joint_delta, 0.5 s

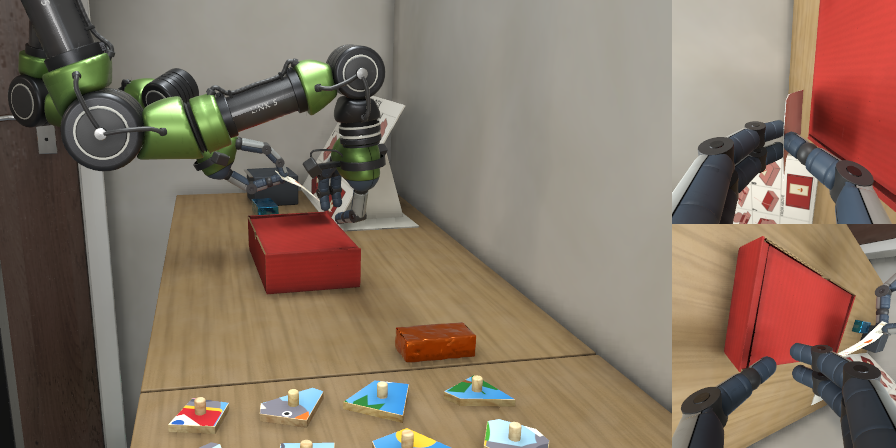R joints 0 11 98 1 -102 -110, 520 -130 135, -14 62 -77, -34 70 62, 13, tips 0 -16 145, 12 14 146, -12 15 147. L joints -42 -21 122 -20 -79 39, 447 59 157, 94 -1 -35, -35 5 -93, 0, tips 0 7 145, 12 -7 146, -12 -5 146. Torso joints 699. Base. Camera 319 -1171 394, 18 95 -26, 98 -19 0

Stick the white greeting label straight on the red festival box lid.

R428498481491523570501t500500500i500500500m500500500 L357587351449512649501t500489495i500509496m500509496 B500500500
